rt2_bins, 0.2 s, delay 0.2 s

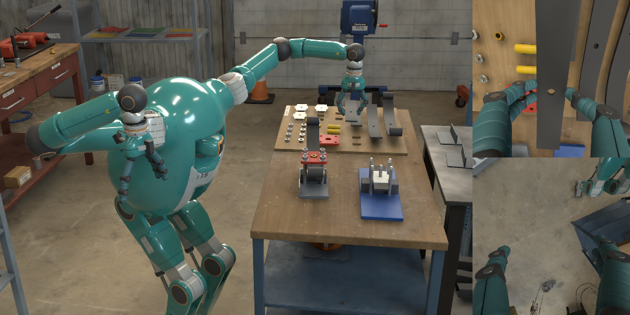R 269 -459 232, 0 0 -100, 0 100 0, 126, tips 0 -75 146, 12 74 147, -12 74 147. L 408 596 120, -3 0 -100, 92 39 -2, 39, tips 0 28 145, 12 -28 146, -12 -28 146. Base. Camera 1193 -1400 886, -51 76 -41, 84 54 -4

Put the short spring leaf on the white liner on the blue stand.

0 128 128 128 128 128 128 0 128 128 128 128 128 128 128 128 128 148 98 133 128 128 128 207 128 128 128 128 128 128 128 128 128 128 128 128
